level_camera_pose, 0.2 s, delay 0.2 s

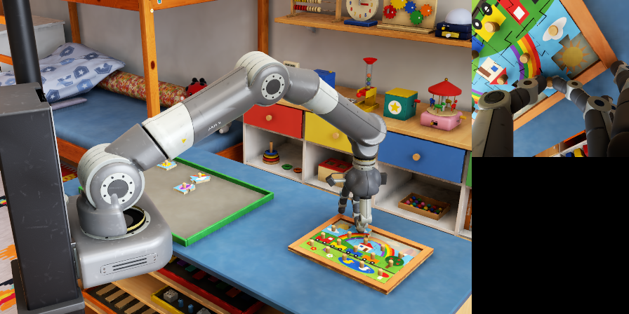R 337 808 1414, 0 100 0, -4 0 100, 6, tips 0 -17 175, 30 94 176, 0 12 178, -30 94 176. Base. Camera 845, -1 39 92, 100 2 0
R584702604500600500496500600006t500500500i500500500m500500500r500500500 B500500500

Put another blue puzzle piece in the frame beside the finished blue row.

R584702604500600500496500600020t500492500i500504498m500508500r500504498
